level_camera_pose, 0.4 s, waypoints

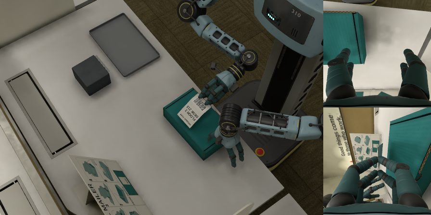R 138 1412 819, -75 29 -59, 23 96 18, 0, tips 18 -4 130, 19 7 131, -19 7 130, -19 -4 130. L 203 1440 634, 3 100 -4, 61 -5 -79, 112, tips 18 66 131, 19 -66 131, -19 -66 131, -19 66 131. Base. Camera 2316, -1 87 49, 100 2 0
R534853455425529441523596518000t500500500i500500500m500500500r500500500 L551860408503600496561495421112t500500500i500500500m500500500r500500500 B500500500

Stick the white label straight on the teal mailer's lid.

R534859455426537444530593523000t500511494i500482490m500483490r500518490 L551860409
